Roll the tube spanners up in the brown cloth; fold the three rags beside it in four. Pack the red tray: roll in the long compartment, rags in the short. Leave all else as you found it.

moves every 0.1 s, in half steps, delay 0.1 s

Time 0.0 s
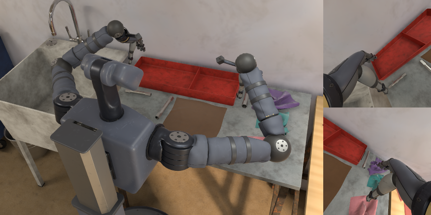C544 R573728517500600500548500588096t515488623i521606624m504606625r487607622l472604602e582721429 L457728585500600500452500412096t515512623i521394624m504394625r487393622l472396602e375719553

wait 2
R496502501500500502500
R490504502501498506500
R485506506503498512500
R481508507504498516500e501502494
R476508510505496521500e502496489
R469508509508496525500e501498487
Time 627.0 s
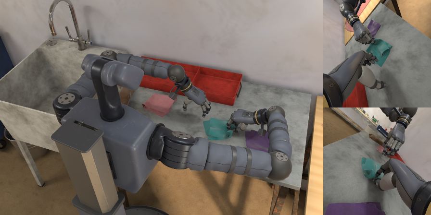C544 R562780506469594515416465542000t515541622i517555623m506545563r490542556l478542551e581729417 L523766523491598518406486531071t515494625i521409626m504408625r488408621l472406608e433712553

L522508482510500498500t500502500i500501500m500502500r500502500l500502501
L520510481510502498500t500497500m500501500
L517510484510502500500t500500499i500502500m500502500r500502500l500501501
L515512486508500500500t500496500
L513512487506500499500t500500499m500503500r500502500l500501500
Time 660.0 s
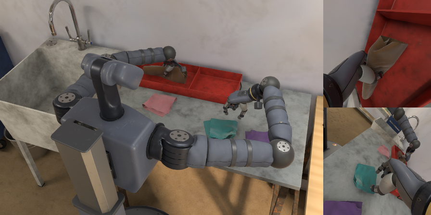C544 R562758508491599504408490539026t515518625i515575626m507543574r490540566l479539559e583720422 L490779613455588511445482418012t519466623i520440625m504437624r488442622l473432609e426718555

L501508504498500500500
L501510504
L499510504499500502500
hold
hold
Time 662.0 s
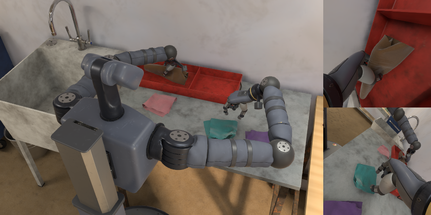C544 R562758508491599504408490539026t515518625i515575626m507543574r490540566l479539559e583720422 L491780615454588511446482418025t515473624i521434625m504433625r487433622l473430609e429719554

L500498500502500500500t500504500i500496500m500498500r500497500l500498500
L500496498501500498500t500509500i500491500m500491500r500491500l500492500
L498496500501500498500t500502500i500498500m500497500r500497500l500497500
L499498502501500498500t500507500i500493500m500492500r500492500l500492500
L500500500501500498500t500503500i500497500m500497500r500497500l500497500
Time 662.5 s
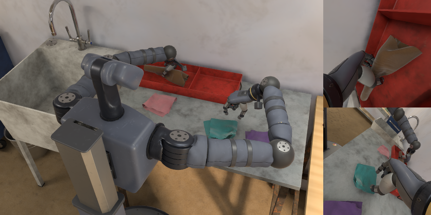C544 R562758508491599504408490539026t515518625i515575626m507543574r490540566l479539559e583720422 L491779615456589512445484418044t515483624i521424625m504424626r487423622l472421609e428718554

L500500500501500498500t500508500i500494500m500494500r500494500l500494500
L498498500501500498500t500505500i500497500m500497500r500497500l500497500
L498498500501500498500t500507500i500495500m500495500r500495500
L500498500501500498500i500496500m500496500l500497500
L500500498501500498500i500497500m500496500r500496500l501498500
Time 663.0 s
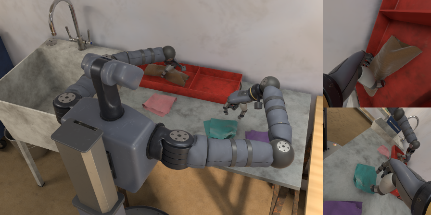C544 R562758508491599504408490539026t515518625i515575626m507543574r490540566l479539559e583720422 L491779615458590513445486418064t515494624i521416625m504416626r487416622l472415609e426718555

Lt500499500i500498500
L500500500502500500500t500498500l500498500
Lt500497500
Lt500495500i500502500m500501500r500506500l499504500
Lt500491500i500504500m500503499
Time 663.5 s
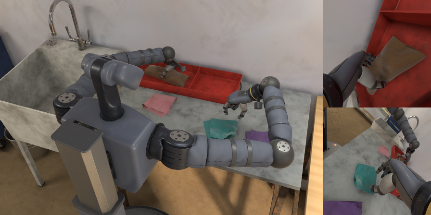C544 R562758508491599504408490539026t515518625i515575626m507543574r490540566l479539559e583720422 L491779615458590514445488418065t515494624i521414625m504414626r487414622l473412609e425719555

Lt500490500i500505500
Ll500502500
L500500500t500493500m500501500r500501500
Lt501494500i500504500
L500494502500500498500t501495500
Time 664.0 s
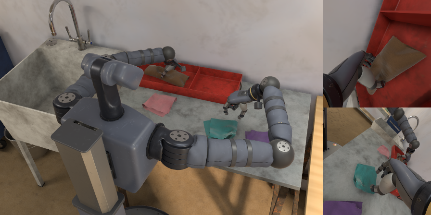C544 R562758508491599504408490539026t515518625i515575626m507543574r490540566l479539559e583720422 L491779615458590514445488418062t515493624i521414625m504417625r487420622l472419609e425719555

L501482504499498494500t501498500i500501500m500498500r500496500l501498500
L501470504500498490500t500503500i500497500m500494500r500491500l500492500
L498462500499502486500t500506500i500494500m500493500r500490500l500490499
L495458497496504483500l500495499
L491456496495508481500l500497499e445480509
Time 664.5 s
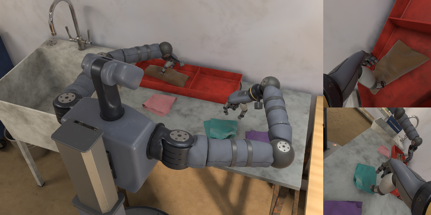C544 R562758508491599504408490539026t515518625i515575626m507543574r490540566l479539559e583720422 L491771616468594513443492418070t515496624i521410625m504410625r487410622l472410609e419716557

L488456493495512479500e441482510
L485460489495514479500l500499500e436486507
L485460487495516481500e439492504
L484462485496518483500t500499500
L484468483496520484500i500501500m500501500
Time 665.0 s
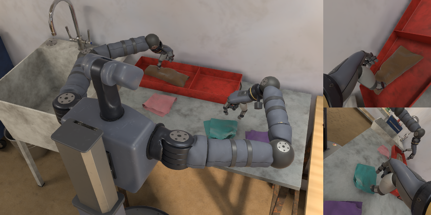C544 R562758508491599504408490539026t515518625i515575626m507543574r490540566l479539559e583720422 L488761613487598512433500426072t515497624i521410625m504410625r487410622l472408608e405712559

L483474481497520486500
L483476481497520486500
L485480481495518489500
L488486486496514493500
L494494493
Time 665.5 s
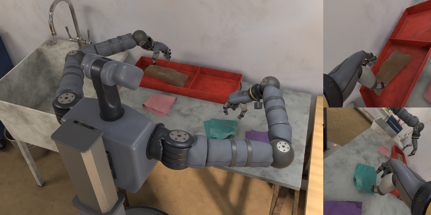C544 R562758508491599504408490539026t515518625i515575626m507543574r490540566l479539559e583720422 L484754608501600510420507440071t515496624i521411625m504411625r487410622l472408608e390713558

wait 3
L500500500
hold
L500500502
hold
L500502500
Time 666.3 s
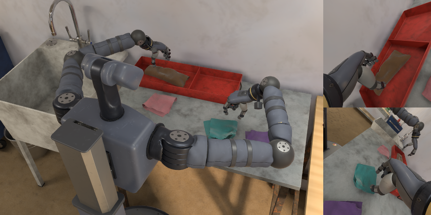C544 R562758508491599504408490539026t515518625i515575626m507543574r490540566l479539559e583720422 L484754608501600509420507441071t515496624i521411625m504411625r487410622l472408608e390713558

hold
hold
hold
Lt500501500i499498500m500504500r500501500
Lt500506500i498493500m500521492r500513498l501505501
Lt500512500i496489500m501537475r501538483l504529500
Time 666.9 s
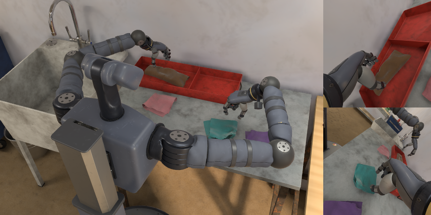C544 R562758508491599504408490539026t515518625i515575626m507543574r490540566l479539559e583720422 L484754608501600509420507441070t515497624i521410625m504413625r487411622l472409608e390713558

Lt500512499i495489499m502538461r503547458l507551480
Lt500510499i496493499m502524460r503532452l506545456
Li498495499r502512464l503521454
Ll500502472
Lm500500496l499497491
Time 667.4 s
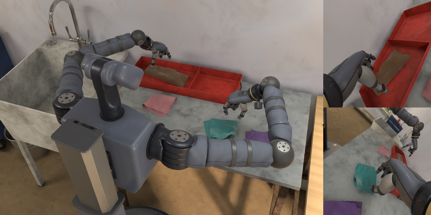C544 R562758508491599504408490539026t515518625i515575626m507543574r490540566l479539559e583720422 L484754608501600509420507441071t515512623i515396624m506457577r490459570l479462565e390713558

Lr500500498l500499497
L499498496500502500500t500498501i499500500r500500498
L493500487503510497500
L489500480505518495500t500497501i500499500
L486500475507524494500t500491503i500507502m500500499r500500499l500500499
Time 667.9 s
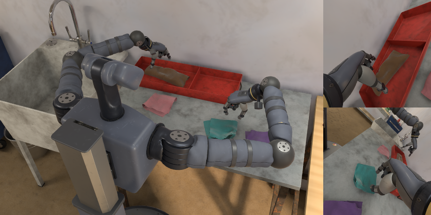C544 R562758508491599504408490539026t515518625i515575626m507543574r490540566l479539559e583720422 L483754605504599511416509447069t515510624i515396624m506456574r490460566l479461560e387714557

L485500471507526494500t500494501i500505501m501500500r499500500
L484502469507528496500m500500501r500500501
L486504466507528496500t500497501i500503501m500500499r500500499
L485504464507530494500t500499500i500498499m499500500r501500500
L483506465507532496500t500496499i500503498e469504489
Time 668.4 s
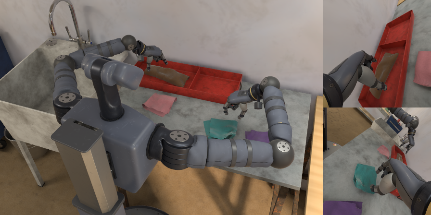C544 R562758508491599504408490539026t515518625i515575626m507543574r490540566l479539559e583720422 L479755597512598517405517472057t515503626i515406627m506456574r490460566l478461559e376717554

L485506463509532496500t500494499i500505499m500500501r500500501e470502489
L484508461509532496500t500497500i500502500m501500499r499500499
L484510461508532498500t500501500i500499500m501500500r499500500
L484510461508532500500t500494500i500503500l500500501
L486512460510532500500t500498500i500499500m500500501
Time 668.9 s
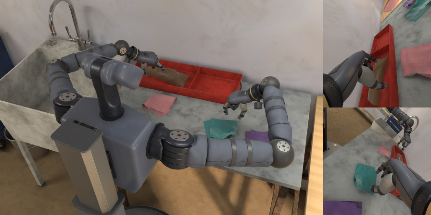C544 R562758508491599504408490539026t515518625i515575626m507543574r490540566l479539559e583720422 L475757587520596520402520501052t515499625i515408626m507456574r490460566l478461559e369719551

L487514462510532500500t500495500i500505500m500500499r500500499l501500499
L487520462510530500500t500499499i500503499m499500500r501500500l501500500
L489526462512530499500t500492499i500509499
L491530461512528499500t500498500i500501500
L491532463512526499500t500490500i501509500m500500498r500499498l500500499
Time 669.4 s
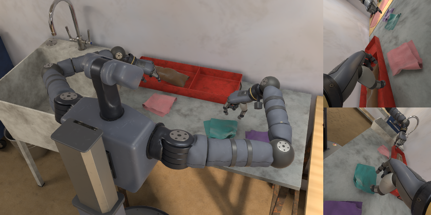C544 R562758508491599504408490539026t515518625i515575626m507543574r490540566l479539559e583720422 L472762577527593524407519531040t515491624i515416625m506456574r491460566l479461559e364722548

L494534466512524499500t500496500i500505500m501500500r499500500l500501500
L494532468512524499500l500500501
L495530470512520499500i500502500l500500501
L496524476510516500500t500495500i500507500m500500499r500500499l500499499
L497512488t500501500i500501500m500500501r500499500l500500499
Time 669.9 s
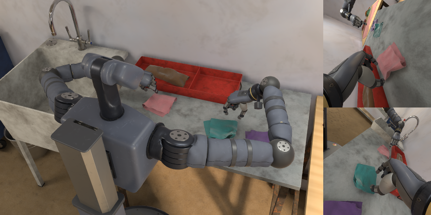C544 R562758508491599504408490539026t515518625i515575626m507543574r490540566l479539559e583720422 L471771567534590529417514554030t515485624i515423625m507456574r490460566l479461560e361727546

Lt500499500i500498500
L500500500500500500500t500501500r500500501l500500501
hold
L500502500
L500510500
L500520498500500502500i500501500e500498502
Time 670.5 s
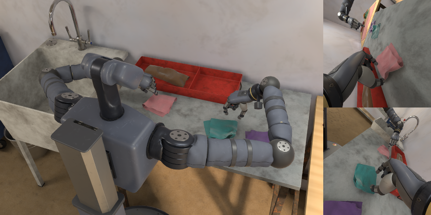C544 R562758508491599504408490539026t515518625i515575626m507543574r490540566l479539559e583720422 L470772567534590529417514554031t515485624i515422625m507456575r490460566l478461560e360727545

L500526498
L500526500t500499500
L500528498
L500526498
L500524500502500501500
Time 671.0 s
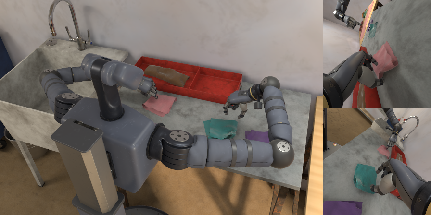C544 R562758508491599504408490539026t515518625i515575626m507543574r490540566l479539559e583720422 L470779567533590529417513555030t515484624i515422625m507456575r490460566l478461560e361729545

L500520500
hold
hold
hold
L502502500498500499500t501499500i500501500
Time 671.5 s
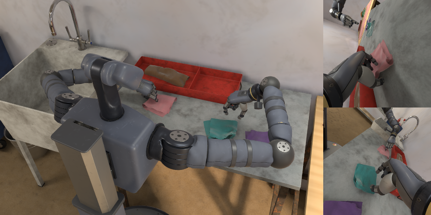C544 R562758508491599504408490539026t515518625i515575626m507543574r490540566l479539559e583720422 L470782567533590530417512555029t514484624i515422625m507456575r490460566l478461560e362730545

L504502499497500497500t501494499i500506499m500500499r500500499l501500499
L505502497497502497500t501486498i501513498m500500497r500500497l501500497
L505502497497502495500t502485498i501513498
L506502499497502495500t502481496i502517496m500500497r500500497l501500497
L504500499497502495500t501487497m500500497r500500497l501500497
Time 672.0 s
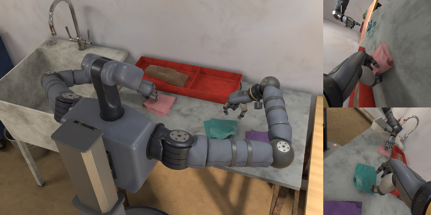C544 R562758508491599504408490539026t515518625i515575626m507543574r490540566l479539559e583720422 L472783566536589527418516555010t516471623i516435623m507456572r490460563l479461557e362731545

L503500497497502495500t501489497i501511497m500500497
L503500497497502495500t500493499i500507499m500500497r500500497l500500498
L504500499497502495500t500494499m500500497r500499497l500500498
L504500499499502496500t501493499i501506499m500500497l500500498
L501500498499502496500t501494499i501505499m500500497r500499497l500499498
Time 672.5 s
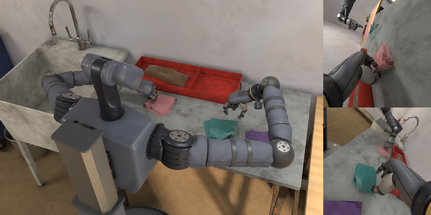C544 R562758508491599504408490539026t515518625i515575626m507543574r490540566l479539559e583720422 L473783566541588524420521556000t516461621i517445622m507456567r490460559l479461554e362733545

L501500498497502495500t500497500i500503500m500500497
L502500500497502497500t500499500i500502500r500499498l500499499
L502500500500502498500t500500501i500500501m500499498l500499499
L500500500500502498500t500501501i500499501m500499500r499499500l500499500
Lt500502501i500498501m500500502r500499502l500500501
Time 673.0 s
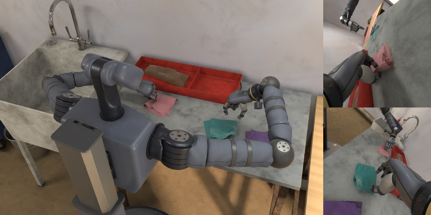C544 R562758508491599504408490539026t515518625i515575626m507543574r490540566l479539559e583720422 L473782565544587522422525558000t516462623i517444624m507456563r490458556l478459551e362734544

Lm499500504r500500503l501501503
Li499498501m499501504r500501504l501501503
Lt500507501i499494501m500502506r500502507l501502506
Lr500501506l500501505
Lt499507501m500501504
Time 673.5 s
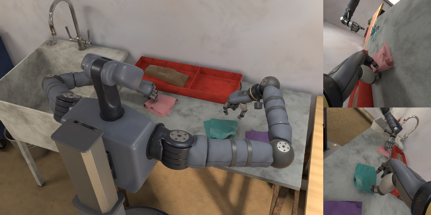C544 R562758508491599504408490539026t515518625i515575626m507543574r490540566l479539559e583720422 L473782565544587521422525558003t515466624i516438625m507458570r490460564l479461558e362734544

Lt500505501m500500502r500500502l500500502
Lt500505501m500499502
L500500500t501502501i500501500m500498502
L500500500500498500500t501497500i500504499
L502500500500496500500t501490497i501509497m500499498r500500497l500500498
L502502500500496500500t502483494i502516494m500500497l501500497
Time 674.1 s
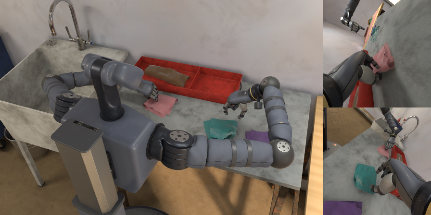C544 R562758508491599504408490539026t515518625i515575626m507543574r490540566l479539559e583720422 L473782565544587522422525557006t515468624i516438625m507456574r490460566l479461560e362734544

L503500497500496500500t502483494i503515494m500500497r500500497
L503500497500494500500t501488496i502511496m500500497r500500497l501499497
L501500498500494500500t501494498i501505498m500500497r500500497
L501498498500494500500t500497499i500503499m500500497r500500497l500500498
L504498499500494500500t500496499m500500497r500500497l500500498
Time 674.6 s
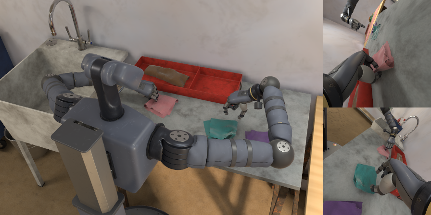C544 R562758508491599504408490539026t515518625i515575626m507543574r490540566l479539559e583720422 L474783565543587524419525553000t516461622i517445623m507456569r490460561l479460555e361734544

L504500499500496500500m500500497l500500498
L501500498500496500500m500500497r500499497l500499498
Lm500500497l500499498
hold
Lm500499498r499499499l500499499
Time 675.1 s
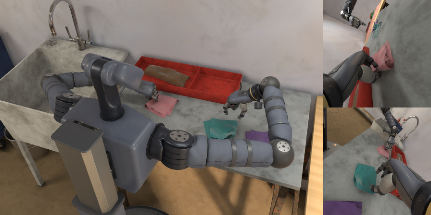C544 R562758508491599504408490539026t515518625i515575626m507543574r490540566l479539559e583720422 L474782564542587526417525550000t516461623i517445623m507456564r490459557l478459552e361733544

Ll500499499
Lr499499499
Lr500498499
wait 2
L502490500500500502500
L502480500503500503500
L502474500503500503500
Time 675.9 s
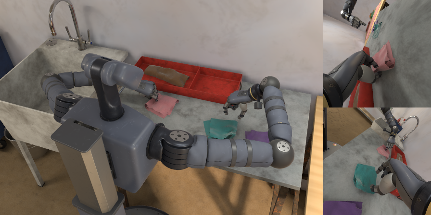C544 R562758508491599504408490539026t515518625i515575626m507543574r490540566l479539559e583720422 L475780564541588526417523550000t515461623i517445623m507455563r490457556l478458551e361732545

L502472500501498504500
L503470497501498506500
L503470497503500505500
L501474498503500503500
L502478500501498504500
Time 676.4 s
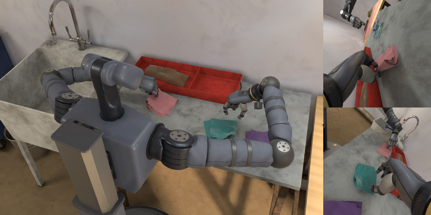C544 R562758508491599504408490539026t515518625i515575626m507543574r490540566l479539559e583720422 L475773564537589528415519550000t515461623i517445623m507455563r490457556l478458551e362728546

L502486500
L502496500500500500500
L500500500
hold
hold
hold
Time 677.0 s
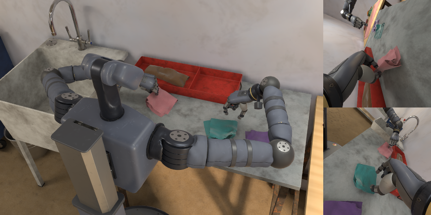C544 R562758508491599504408490539026t515518625i515575626m507543574r490540566l479539559e583720422 L475771564536589529415518549000t515461623i517445623m507455563r490457556l478458551e362727547

L502488500502500501500
L505476497503498503500
L509470496503498505500
L511468495501498506500e515476513
L513464495501498506500e515476513
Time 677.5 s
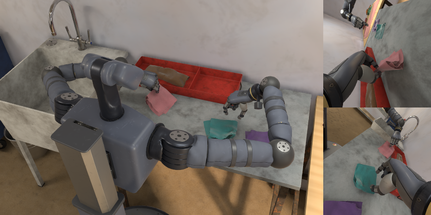C544 R562758508491599504408490539026t515518625i515575626m507543574r490540566l479539559e583720422 L477766563533589531414515549000t515461623i517445623m507455563r490457556l478458551e364725548

L515462494503498505500
L515462494503498503500
L517460496501496504500
L519462495501496504500
L519462495
